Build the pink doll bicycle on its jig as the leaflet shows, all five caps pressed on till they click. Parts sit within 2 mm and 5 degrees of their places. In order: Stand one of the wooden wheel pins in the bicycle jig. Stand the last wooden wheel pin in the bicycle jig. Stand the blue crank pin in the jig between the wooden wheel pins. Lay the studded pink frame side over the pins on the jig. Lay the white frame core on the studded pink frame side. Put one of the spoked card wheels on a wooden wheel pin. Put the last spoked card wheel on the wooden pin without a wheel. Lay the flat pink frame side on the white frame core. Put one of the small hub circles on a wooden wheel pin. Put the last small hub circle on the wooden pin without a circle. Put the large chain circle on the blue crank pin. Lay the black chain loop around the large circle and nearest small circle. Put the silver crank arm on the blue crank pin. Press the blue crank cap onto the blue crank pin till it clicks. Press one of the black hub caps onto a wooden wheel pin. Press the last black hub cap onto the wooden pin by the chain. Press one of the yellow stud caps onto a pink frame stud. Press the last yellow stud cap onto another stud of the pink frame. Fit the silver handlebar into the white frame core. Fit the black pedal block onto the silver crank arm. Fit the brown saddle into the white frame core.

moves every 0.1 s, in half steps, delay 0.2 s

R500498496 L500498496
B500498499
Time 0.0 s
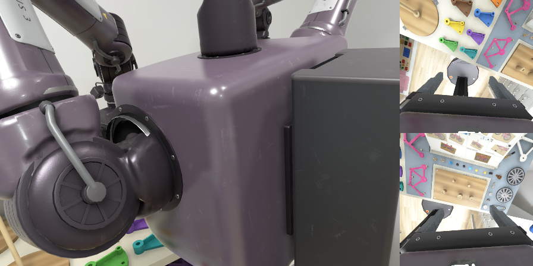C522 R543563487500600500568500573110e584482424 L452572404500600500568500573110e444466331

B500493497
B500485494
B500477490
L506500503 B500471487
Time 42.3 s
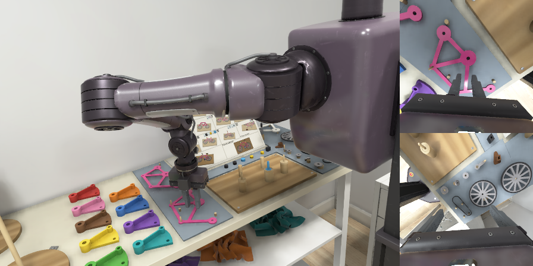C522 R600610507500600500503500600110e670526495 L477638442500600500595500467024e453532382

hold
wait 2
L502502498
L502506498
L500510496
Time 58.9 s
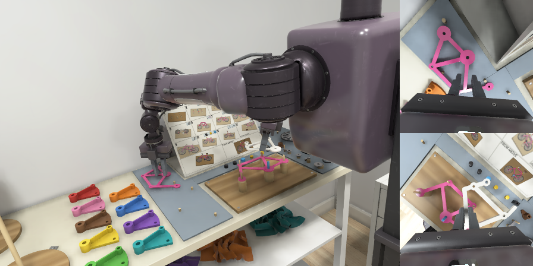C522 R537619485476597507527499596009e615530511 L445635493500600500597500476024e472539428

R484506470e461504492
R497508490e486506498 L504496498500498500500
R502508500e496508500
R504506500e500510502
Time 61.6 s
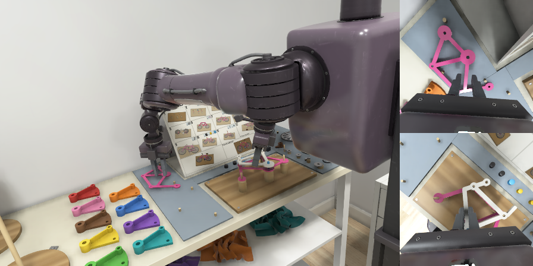C522 R531625475476597507527500596009e606535509 L445635493500600500597500476024e472539428

hold
hold
R502502498
R502506498
R502510500
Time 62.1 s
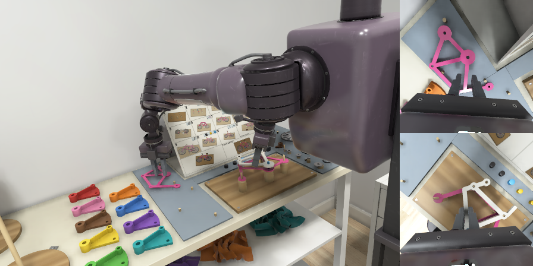C522 R531625475476597507527500596009e606535509 L445635493500600500597500476024e472539428

R502510500
R502510498
R502508498
hold
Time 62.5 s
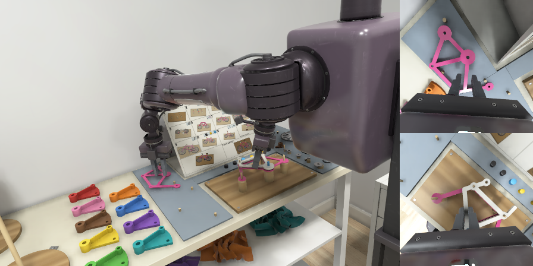C522 R531628475476597507527500596009e606536509 L445635493500600500597500476024e472539428

R502498500
L502498498
hold
R502500498
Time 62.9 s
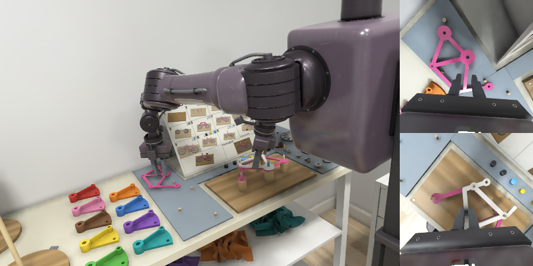C522 R531628475476597507527500596009e606536509 L445635493500600500597500476024e472539428

hold
hold
hold
R502502498
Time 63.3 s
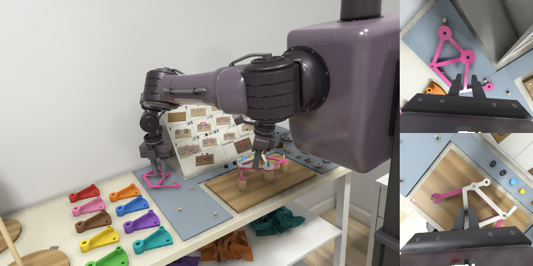C522 R531628475476597507527499596009e606536509 L445635493500600500597500476024e472539428

R502504496
R502506496
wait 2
R502502496
R502500496498500500510
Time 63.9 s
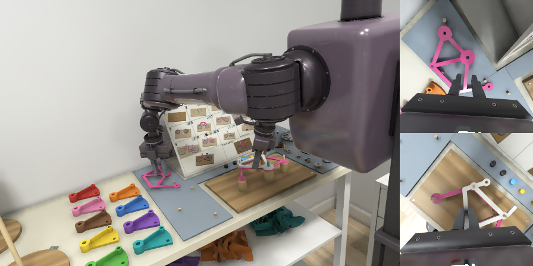C522 R531628475476597508527499596009e606536509 L445635493500600500597500476024e472539428

hold
hold
R502500498
hold
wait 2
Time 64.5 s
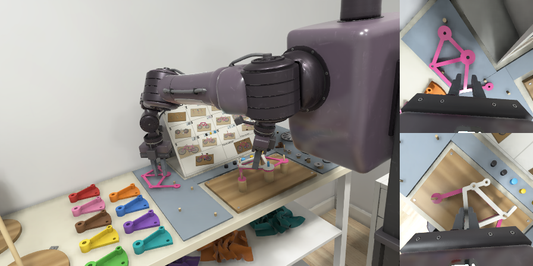C522 R531628475476597507527500596009e606536509 L445635493500600500597500476024e472539428

hold
R502496500
R502488500
R504476502500500500540
R519460512500492498540
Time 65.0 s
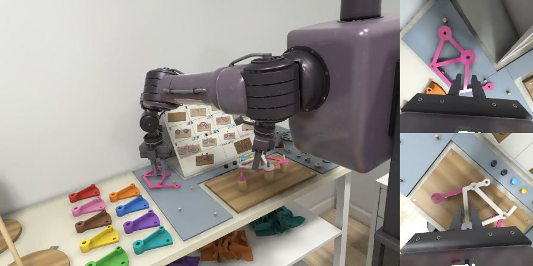C522 R531627475476597507527500596019e606536509 L445635493500600500597500476024e472539428

R539450526500482496540
R563462541499474494540
R581482553499470492540e591478506
R587494558499470490540e593482499
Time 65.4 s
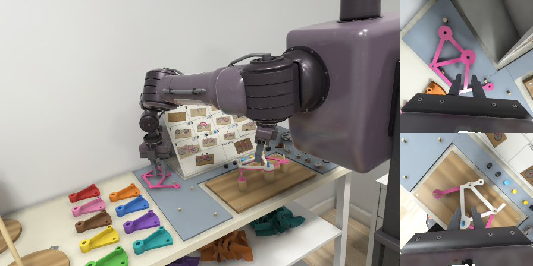C522 R537619479477597504518500598039e617531511 L445635493500600500597500476024e472539428

R586498561499470492540e588488492
R585500559499470492535
R585498559501470492500
R586500561503468490500
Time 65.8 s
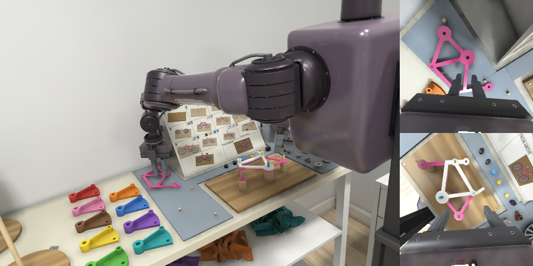C522 R556618493483599499495500600096e639527510 L445635493500600500597500476024e472539428

R586500561503468490500
R586500561503470492500e552494478
R586502561503470492500e548494478
R581514557503470492500e536504484
